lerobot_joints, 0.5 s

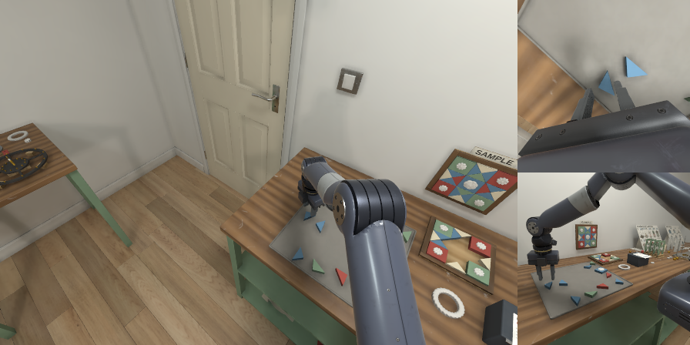R joints -42 69 47 -6 61 70, 543 406 55, 10 -4 -99, -43 -90 -1, 40. Torso joints 541. Base. Camera 4 208 771, 55 46 -70, 65 -76 0
{"j1.pos": -42.0, "j2.pos": 69.3, "j3.pos": 47.0, "j4.pos": -6.4, "j5.pos": 60.9, "j6.pos": 70.5, "grip.pos": 37, "t1.pos": 541.4, "forward.pos": 0.0, "left.pos": 0.0, "turn_left.pos": 0.0}

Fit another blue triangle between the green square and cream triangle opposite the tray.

{"j1.pos": -42.4, "j2.pos": 71.3, "j3.pos": 47.1, "j4.pos": -8.0, "j5.pos": 58.7, "j6.pos": 71.4, "grip.pos": 37, "t1.pos": 541.5, "forward.pos": 0.0, "left.pos": 0.0, "turn_left.pos": 0.0}
